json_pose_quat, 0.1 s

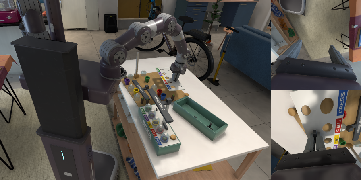R 457 -513 128, 16 7 -98, -42 91 0, 10. L 337 462 295, 0 0 -100, 0 100 0, 94. Base. Camera -691 -436 803, 80 14 -58, 21 -97 6
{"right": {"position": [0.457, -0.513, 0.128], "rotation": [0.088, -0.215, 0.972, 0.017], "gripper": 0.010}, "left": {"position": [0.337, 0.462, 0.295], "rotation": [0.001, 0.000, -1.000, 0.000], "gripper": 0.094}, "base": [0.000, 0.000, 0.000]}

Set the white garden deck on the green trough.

{"right": {"position": [0.422, -0.533, 0.134], "rotation": [0.089, -0.073, 0.993, 0.005], "gripper": 0.000}}
